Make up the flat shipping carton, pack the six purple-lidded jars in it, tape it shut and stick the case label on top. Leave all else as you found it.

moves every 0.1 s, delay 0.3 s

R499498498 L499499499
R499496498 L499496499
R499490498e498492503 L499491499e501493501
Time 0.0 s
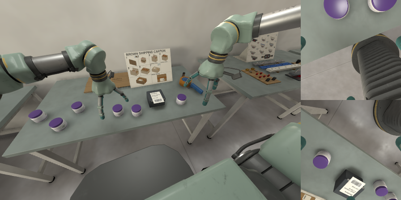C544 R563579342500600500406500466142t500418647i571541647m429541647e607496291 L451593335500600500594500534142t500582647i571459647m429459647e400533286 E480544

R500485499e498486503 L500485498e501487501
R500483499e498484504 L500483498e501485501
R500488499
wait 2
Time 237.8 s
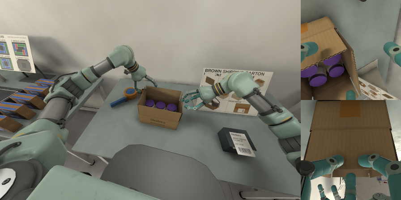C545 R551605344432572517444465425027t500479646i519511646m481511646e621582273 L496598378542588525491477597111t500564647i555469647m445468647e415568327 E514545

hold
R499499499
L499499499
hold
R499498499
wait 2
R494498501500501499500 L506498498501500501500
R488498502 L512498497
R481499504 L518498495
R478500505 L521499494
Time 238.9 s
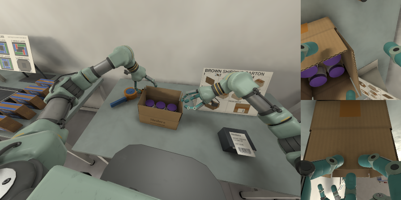C545 R551605344432572517444465425027t500479646i519511646m481511646e621582273 L496598378542588525490477597111t500564647i555469647m445468647e415568327 E514545

R473503506 L525502492
R468507507 L529506491
R466515508 L532512490i499499500
R465522508 L533518491
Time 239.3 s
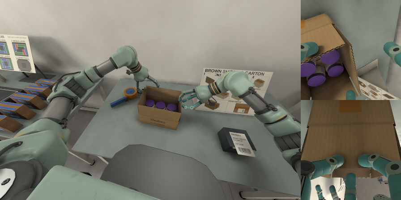C545 R547605345433572518443465426027t500479646i519511646m481511646e619582275 L500598378541588525491476597111t500564647i555469646m445468647e418568329 E514545

R469527508 L531524491i496497501
R475530506501501500500 L526527492
R482529505i498499500 L520527494i495496501
R487527503 L514525495i495496501
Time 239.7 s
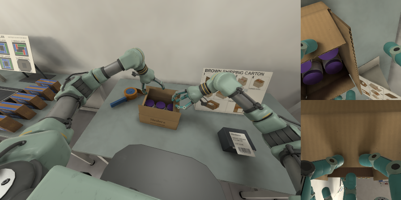C545 R538608348433572517443465426028t500479646i520511646m481511646e613584280 L508601376540588526491476597113t500564647i559470646m445468647e424569331 E514545

R492523501i499499501 L509521496
R496519500t500498501 L507518496500499500500i495496501
R498513499i501500501 L507516497500499508500
L509517498500500516500
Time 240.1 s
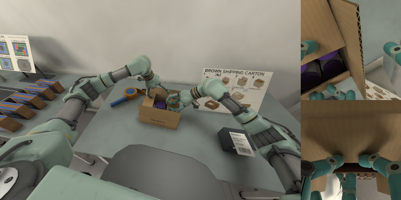C545 R531616350433572518443466426026t500479646i518511646m481511646e608590282 L515609374540588525491476597112t500564647i557469646m445468647e429574331 E514545

Ri501500500 L511519498501500525500i499497500
Rt500497501 L512520499501500529500i500498500
L510519499501499528500i501498500
L507516499501499524500i502498499
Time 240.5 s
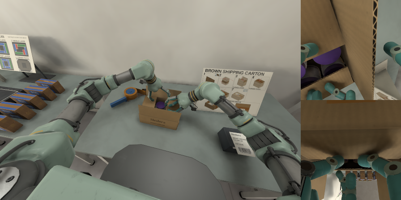C545 R530621350433572519442466426026t500479646i518511647m481511646e607593281 L517614373535590525492476597110t500564647i553467647m445468647e433575332 E514545

L503510499501499516500
Rt500496501 Li503499499
Rt500498501 L499502499
Rt500501500 Li504499500
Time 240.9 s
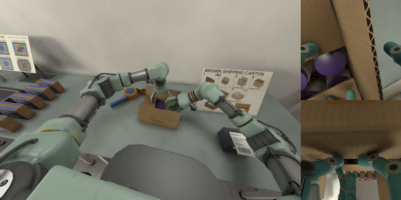C545 R530621350433572519442466426026t500479646i518511647m481511646e606593281 L519620373507596526500474597111t500564647i553467647m445468647e449570334 E514545

hold
Li504499500
R501496498 Li504499500
R508481493499497496500
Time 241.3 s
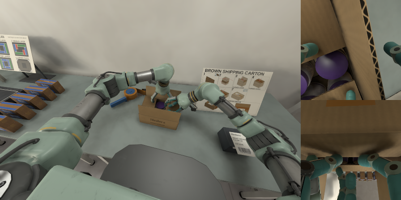C545 R530622350433572519442466426028t500477647i518511647m481511646e607593281 L520621373500597526501474597111t500564647i554467647m444468646e453568334 E514545

R515463486499494490500 Lm500500501
R520449479499490481500
R520445474499487472500 Li503500500
R518448473501487466500
R514452473504488463500
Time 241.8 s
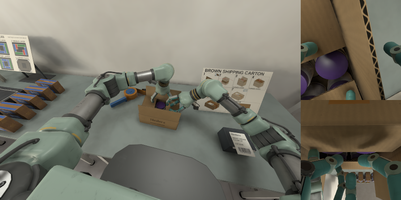C545 R533616348436575516443468424028t500478647i519511647m481511646e608590281 L520621373500597526501474597112t500564647i555467647m445468647e453568334 E514545

R508456472509490462500
R501461471514491462500 Lm500501500
R489469470519493464500
R478479471522494466500
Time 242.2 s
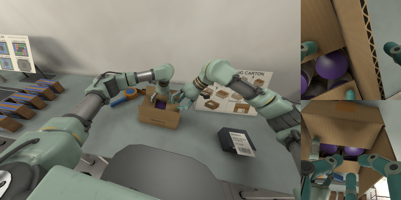C545 R539601340463592511446488417028t500478647i519511647m481511646e611568287 L520621373500597526501474597112t500564647i556468647m445468647e453568334 E514545

R467492475526494469500
R460503479529494472500 Lm500500499
R455512483532493476500e425471530
R452518486533492479500e414480529
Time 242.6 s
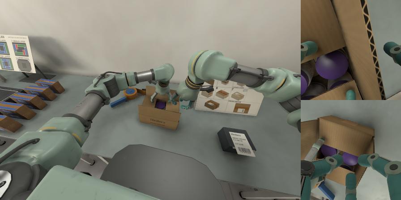C545 R537593332498596528455524414028t500478647i519511647m481511646e606546292 L520621373500597526501474597112t500564647i556468647m445468647e453568334 E514545

R450526490531491484500 Li502500499
R452531494527491488500
R465525502519493493500 Lm501500501
R481515509
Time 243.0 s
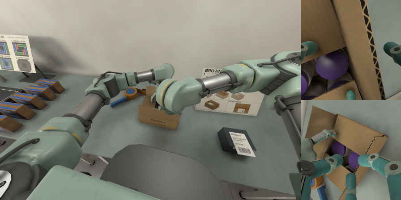C545 R525596328519579558472561426028t500478647i519511647m481511646e585534301 L520621373500597526501474597112t500564647i556468647m444468646e454568334 E514545

R496506515 Li501500500
R504503518
R507504521500500500500e522526502 Lm502500501
R507506524i501500500 Lm502500501
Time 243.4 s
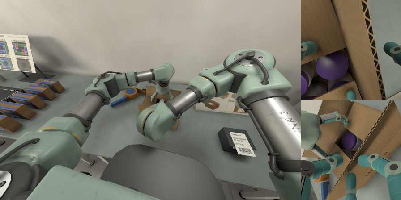C545 R515603330521564574483577438028t500478647i519511647m481511646e563536306 L520621373500597526501474597113t500564647i556468646m443468646e454568334 E514545

R507510526 Li500499501
R507515527 Lm502500500
R507520526m499500501
R507524524 L500501500t500498500i497501500m504501500
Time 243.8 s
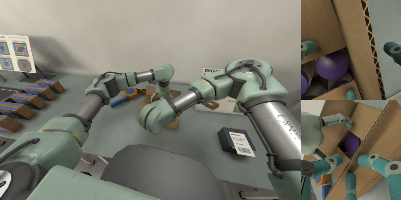C545 R516604336521564574483577438027t500478647i518511646m481511646e567541307 L520622373500597526501474597113t500564647i557468646m444468647e454569335 E514545

R506527520i501502501 L500495500t500496500i494503501m506503501
R505528517 L500487500t500490500i486507501m513507501
R504527513m498502502 L500478501t500482499i475514499m524514499
R503525509i500504501m497503502 L500473501t500480499i473515497m526514497
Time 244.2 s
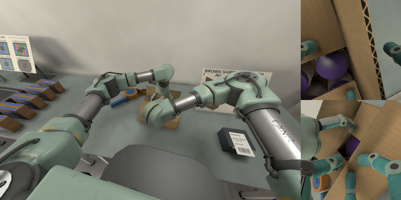C545 R518610343521564574483577438026t500478647i519509646m482510646e571550307 L520622373500597526501474597111t500563647i556468646m445468646e454569335 E514545

R502523506i500504501 L500472501t500480497i476513494m523513494
R502519503 L500476500t500511501i514491501m486492501
R501514501m497503501 L501483500t500517501
Ri501503501
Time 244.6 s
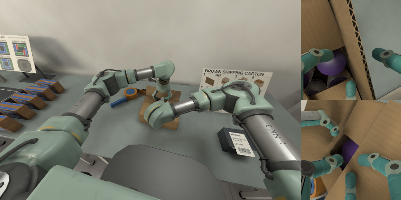C545 R519618347521564574483577438027t500478647i519510646m482510646e573558306 L520616374500596526501474596059t500542646i530483645m469482645e454566335 E514545

hold
Rm497505502 L500498500
Ri501506502
Rm497506502
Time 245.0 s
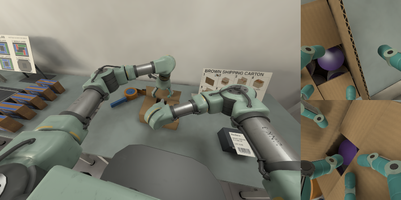C545 R519621348521564574483577439026t500478647i519509646m482509646e573562306 L520612374500596526501474596093t500555647i547473647m453473647e454562335 E514545

L498499499500502500500t500497500i498502499m502501499
Ri502507502m496507502 L489497496498507498500t500495500i496503500m504502500
L478495493496514496500t500498500i498501500m502501500
Ri502508502 L468494491494519494500t500495500i494503500m506503500
Rm496507502 L463494491492521493500t500500501i499500500m501500500
Rm496508502 L461494492490517491500t500496500i495503500m505503500
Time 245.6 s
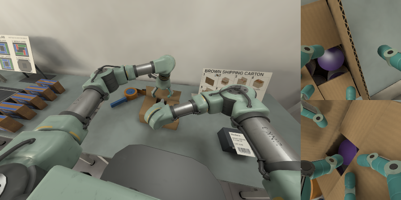C545 R519621348520564574483577439026t500478647i518509646m481509646e573562306 L519611374502597526504474597088t500552646i545474647m455474647e450562336 E514545

Ri503508502 L460493494489511490500i498501500m502501500e454513492
Ri503509502 L465494492488506491500t500496499i495503499m505503499
Rm496508503 L471497488488503495500t500497500i498502500m502502500
L478499483488502498500t500496500i496503500m504503500
